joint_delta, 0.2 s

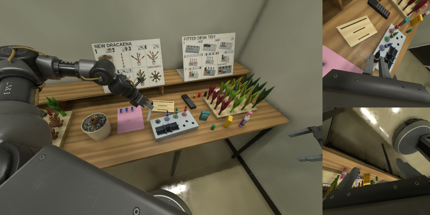R joints 96 54 -109 67 -72 33 16, 559 -452 133, 0 42 -91, -100 0 0, 110. L joints 101 60 -112 123 -41 -8 -58, 513 253 163, 37 -45 -81, -50 -84 24, 15. Torso joints 674. Base. Head 22 47. Camera 124 30 629, 63 25 -73, 37 -93 0

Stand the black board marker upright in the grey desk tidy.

R499500500500501499501500 L460519504535608443331485 B500500500 E500500
